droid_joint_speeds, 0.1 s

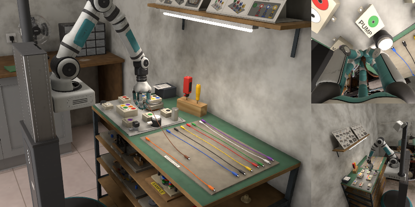R joints -1 26 124 -19 34 113, 472 -38 116, -5 -19 -98, -9 -98 19, 5, tips 0 -13 142, 11 -3 145, 6 7 144, -6 7 144, -10 -3 146. Torso joints 750. Base. Camera -352 -1459 817, 50 78 -38, 85 -53 2

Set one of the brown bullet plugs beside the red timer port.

[-0.85, 0.29, -0.35, -0.40, 0.59, 1.38, 0.80, 0.000, 0.000, 0.000, 0.000, 0.000, 0.000, 0.000, 0.000, 0.000, 0.000, 0.000, 0.000, 0.000, 0.000, 0.000, 0.000, 0.000, 0.000, 0.00]
